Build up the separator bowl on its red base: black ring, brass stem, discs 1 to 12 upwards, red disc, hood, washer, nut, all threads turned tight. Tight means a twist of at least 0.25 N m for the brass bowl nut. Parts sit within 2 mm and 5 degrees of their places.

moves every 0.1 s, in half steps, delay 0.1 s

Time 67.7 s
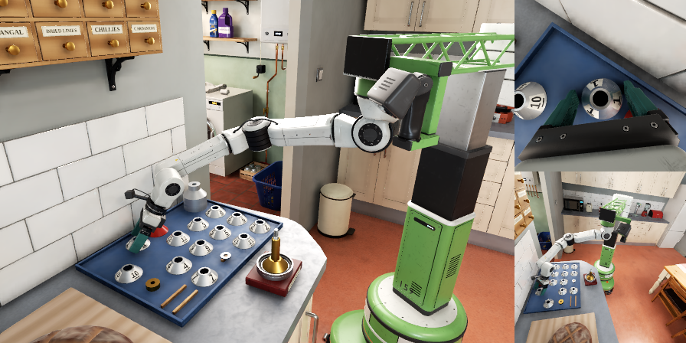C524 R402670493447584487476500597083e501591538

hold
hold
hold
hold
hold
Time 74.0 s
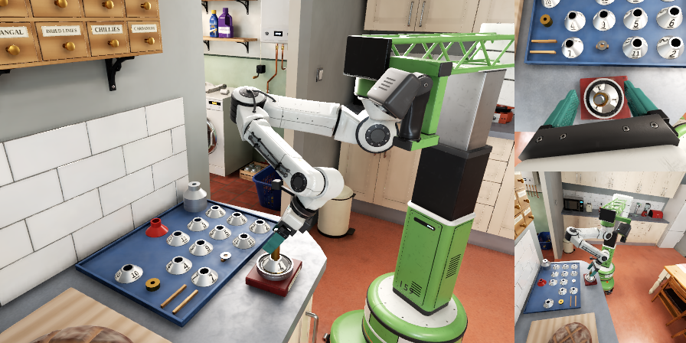C524 R510641460449584518534500594084e493560509

R489466571500530500500
R488492580500536500500
R490508581500536500500
R490520581500536500500
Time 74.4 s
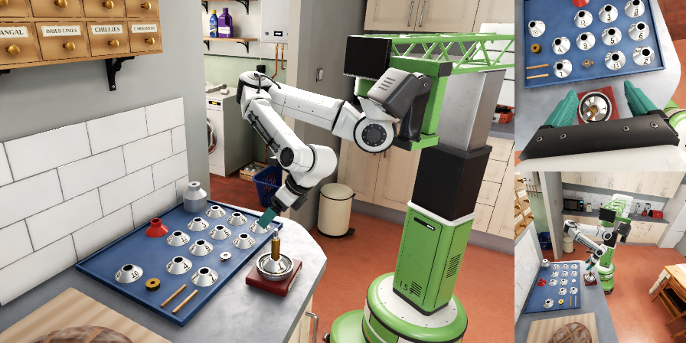C524 R508632475455584530555500584084e499553528

R490528581500536500500
R491534579500536500500
R492540577502536501500
R492542577502536501500
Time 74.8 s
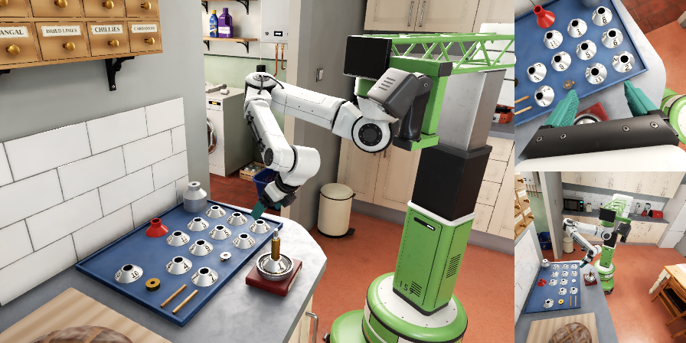C524 R506638490463584539573500569084e503556540

R492544577500536500500e533518561
R491544579500536500500
R490542576500536500500
R491542575500534500500
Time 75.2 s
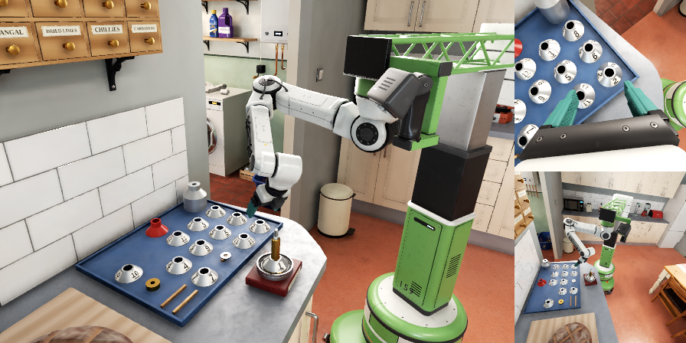C524 R504647507474584548588500547084e510561552

R493542571500532500500
R494542551500522500500
R497540527500512500500
R500524507
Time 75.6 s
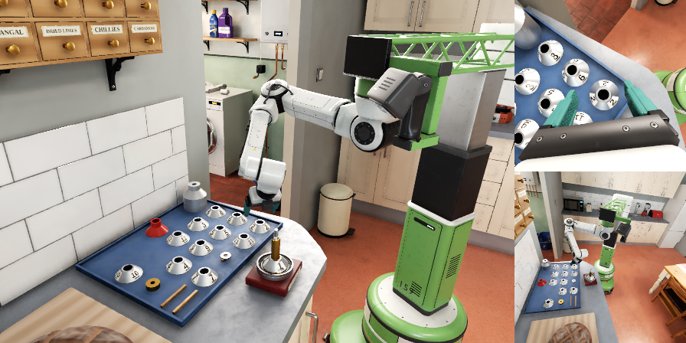C524 R502657522486584552597500526084e517566562

R501508503
hold
hold
R501514498
